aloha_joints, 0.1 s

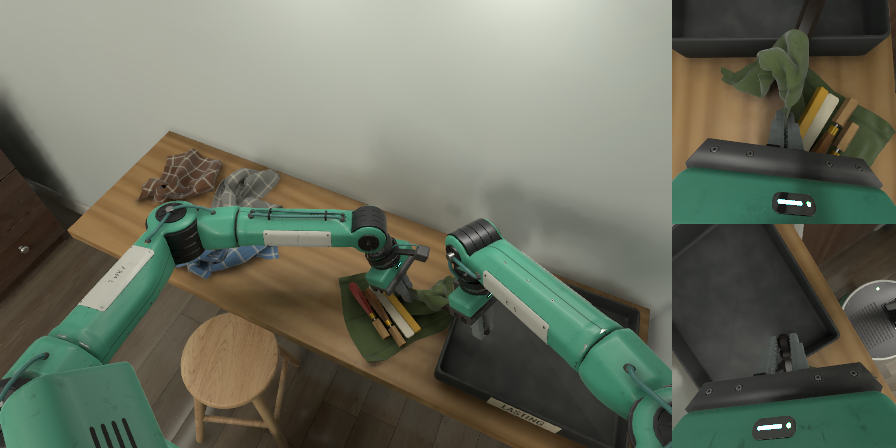R joints 117 35 -125 97 -76 92 -16, 583 -281 108, -14 -35 -92, -93 37 0, 18. L joints 79 12 -83 79 91 -64 -37, 630 -124 29, 0 -51 -86, -98 15 -9, 3. Torso joints 575. Base. Camera 133 -191 927, 53 26 -80, 44 -90 0
[1.376, 0.212, -1.453, 1.386, 1.593, -1.115, -0.638, 0.02, 2.049, 0.619, -2.178, 1.695, -1.321, 1.608, -0.278, 0.16, 0.575, 0.000, 0.000, 0.000]

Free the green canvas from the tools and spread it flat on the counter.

[1.375, 0.218, -1.456, 1.384, 1.590, -1.119, -0.639, 0.03, 2.052, 0.621, -2.182, 1.694, -1.324, 1.618, -0.279, 0.07, 0.575, 0.000, 0.000, 0.000]
